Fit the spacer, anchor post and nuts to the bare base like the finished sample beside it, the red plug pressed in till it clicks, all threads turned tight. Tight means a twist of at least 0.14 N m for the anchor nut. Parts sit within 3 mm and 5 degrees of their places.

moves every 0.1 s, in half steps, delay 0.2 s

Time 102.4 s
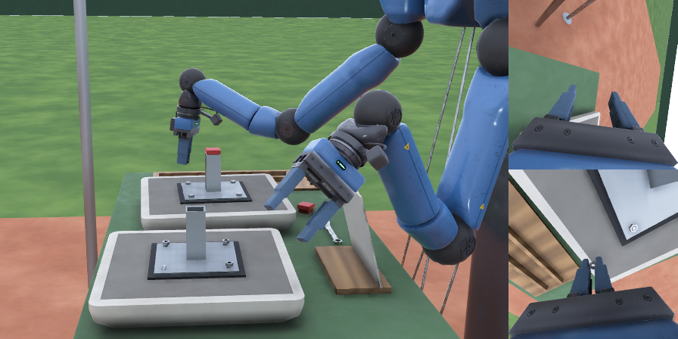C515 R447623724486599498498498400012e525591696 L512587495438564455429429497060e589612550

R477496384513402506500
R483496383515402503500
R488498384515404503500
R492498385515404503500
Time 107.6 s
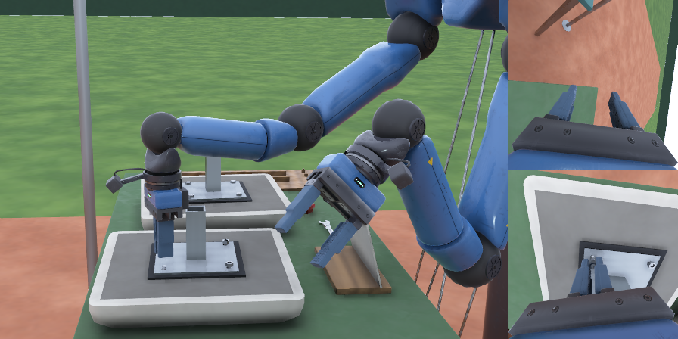C515 R458625558500600500461500592012e523572604 L515587470438564455429429497060e592612526

R500506500
R500514500
R500518498
R500518498502500500500
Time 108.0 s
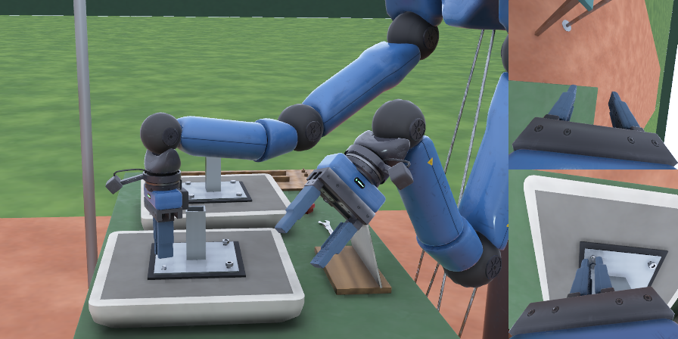C515 R458626558500600500461500592012e523572603 L515587470438564455429429497060e592612526

R502512498
R502508500
R500506502
R500506502
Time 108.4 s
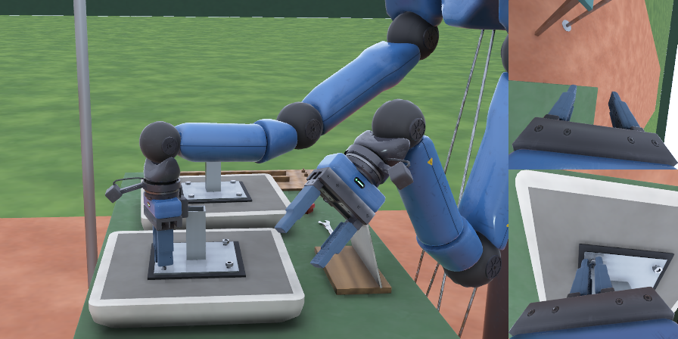C515 R458629557500600501461500592012e523571603 L515587470438564455429429497060e592612526

R502506500
R502506500500504500500
R502506500500542500500
R500506500500586500500
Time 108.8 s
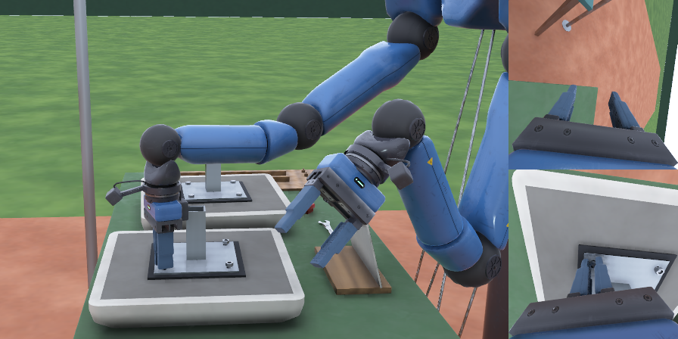C515 R458630557500600500462500592012e523571603 L515587470438564455429429497060e592612526

R500506500500606500500
R502506500500610500500
R502506500500610500500
R502506498500610500500
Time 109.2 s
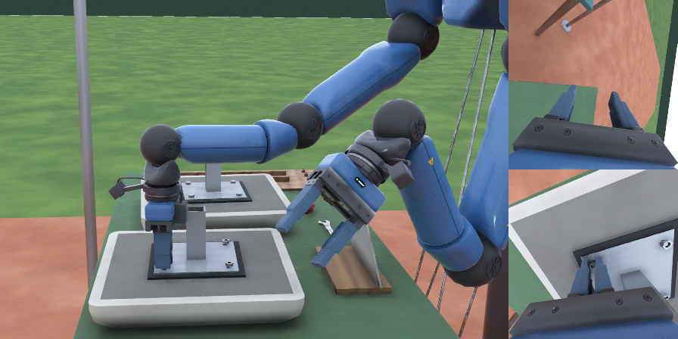C515 R458630558500600500523500597012e523571603 L516587470438564455429429497060e592612526

R502506498500612500500
R500506498500612500500
R500506498500610500500
R500506498502610500500
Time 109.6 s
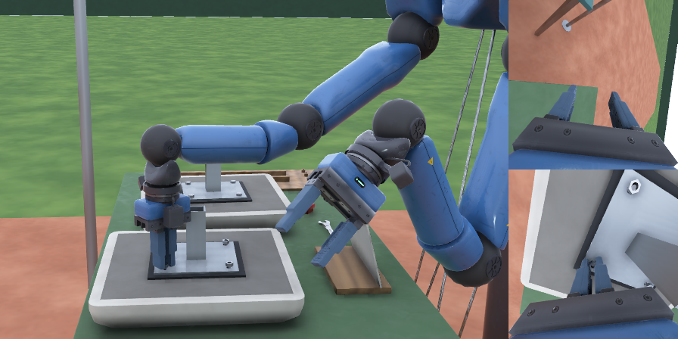C515 R458630558500600500588500548012e523571603 L516587470438564455429429497060e592612526

R500506498502612500500
R500506498500612500500
R500506498500610500500
R500506498500612500500
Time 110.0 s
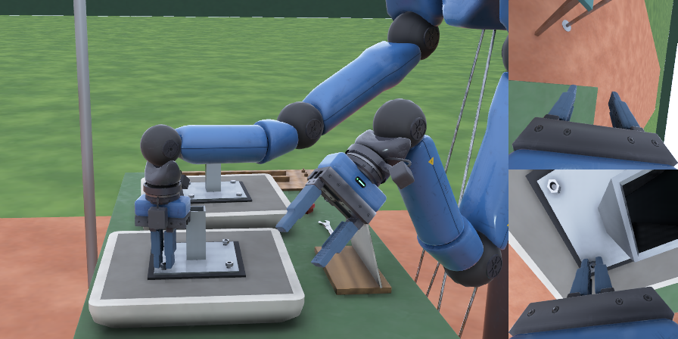C515 R458631558500600501594500467012e523571603 L516587470438564455429429497060e592612526

R500506498500612502500
R500506498500610502500
R498506498500610500500
R498506498500612500500
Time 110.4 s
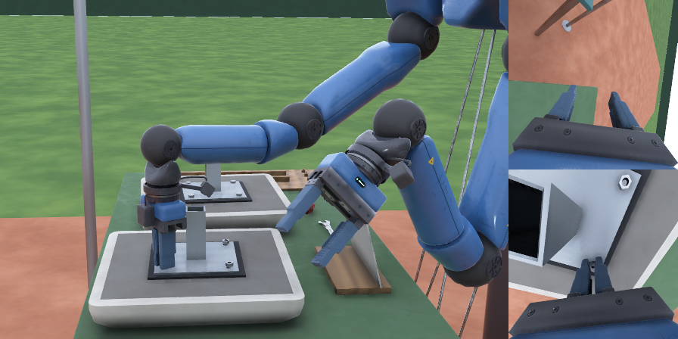C515 R458631558500600501539500408012e523571603 L516587470438564455429429497060e592612526

R498506498500612502500
R498506498500612502500
R498506498500612502500
R498506500500612502500
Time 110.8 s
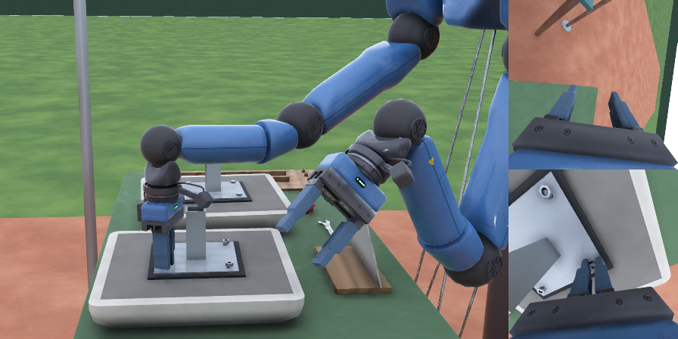C515 R458631557500600500458501409012e523571603 L516587470438564455429429497060e592612526

R498506500500610502500
R500506500500612500500
R500506500500612500500
R500506500500612502500
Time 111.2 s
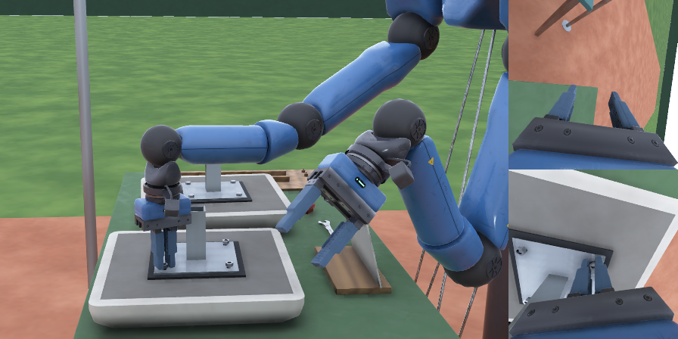C515 R458631557500600500404500471012e523571603 L516587470438564455429429497060e592612526

R500506500500610502500
R500506500500606500500
R500506500500570500500
R500506500500526500500
